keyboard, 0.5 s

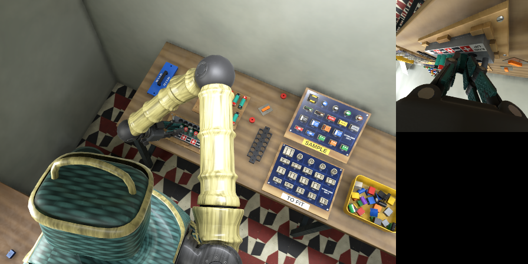R -80 1395 532, 76 60 26, -33 0 94, 17. Base. Camera 2269, 1 94 35, 100 -1 0

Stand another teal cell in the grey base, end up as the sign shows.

> f1 z15
